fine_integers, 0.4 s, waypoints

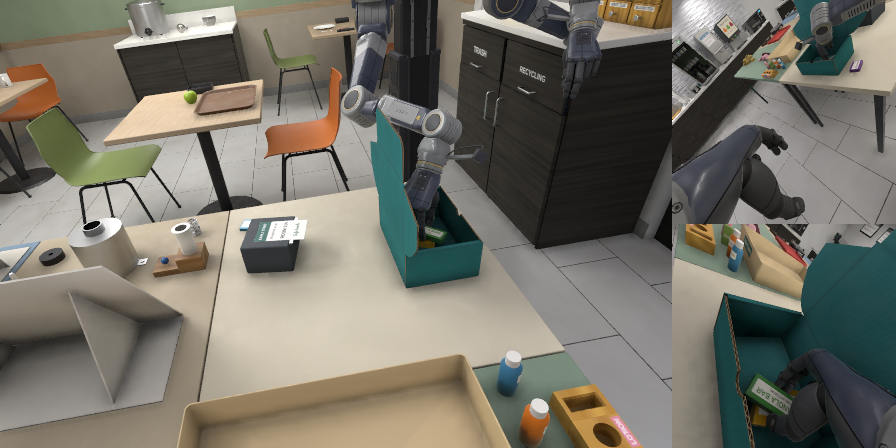R 659 -291 816, 2 -1 -100, 65 -76 2, 32, tips 15 14 124, 24 60 126, 6 60 126, -10 43 56, -22 42 51. L 423 220 1000, 0 0 -100, -87 50 0, 70, tips 15 -4 125, 24 -89 126, 6 -89 125, -10 -40 66, -21 -40 59. Base. Camera 1343 -591 1363, -81 12 -57, 22 97 -11
65896,-29102,81616,29340,10753,175,3177,1508,1352,12447,2376,6041,12588,587,6017,12605,-1009,4307,5574,-2221,4215,5081,42261,22011,99973,15680,-27168,44,7009,1479,-413,12454,2365,-8940,12555,635,-8904,12541,-981,-3996,6623,-2108,-3953,5899,0,0,0

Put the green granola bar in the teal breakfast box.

65895,-29100,81629,29339,10752,175,5305,1507,802,12443,2366,7771,12579,589,7749,12595,-1009,4007,5874,-2121,4015,5481,42261,22010,99973,15682,-27172,37,7005,1461,-383,12457,2362,-8956,12554,630,-8905,12542,-988,-3995,6598,-2082,-3956,5903,0,0,2
